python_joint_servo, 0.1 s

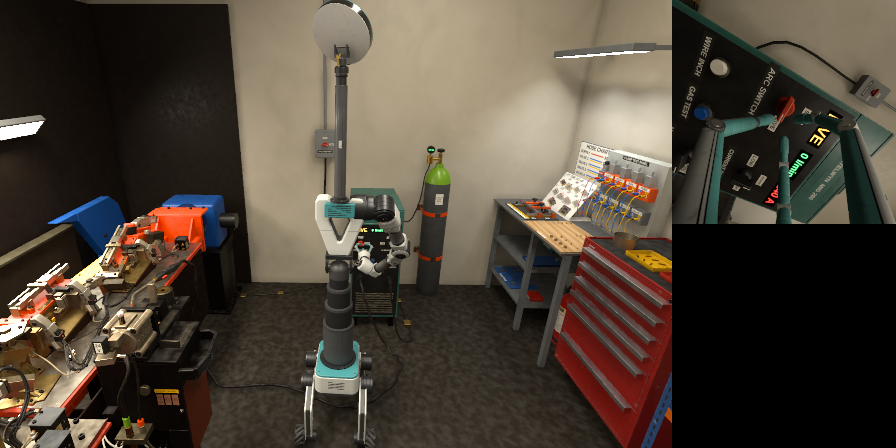R joints 37 23 -85 50 -78 -55 148, 741 -129 726, 100 4 1, -1 0 100, 34, tips 0 -24 199, 20 12 200, -20 11 200. Torso joints 359. Base. Camera -1671 -94 1830, 93 6 -36, 7 -100 0
arm.servo_j([0.646, 0.406, -1.481, 0.873, -1.355, -0.956, 2.592])
arm.gripper.move(0.034)
arm.move_thumb(0.000, -0.024, 0.199)
arm.move_index(0.020, 0.012, 0.200)
arm.move_middle(-0.020, 0.011, 0.200)
torso.move(0.359)
base.move(0.000, 0.000, 0.000)

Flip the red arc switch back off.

arm.servo_j([0.703, 0.334, -1.493, 0.723, -1.362, -0.897, 2.663])
arm.move_thumb(0.000, -0.023, 0.200)
arm.move_middle(-0.021, 0.011, 0.200)
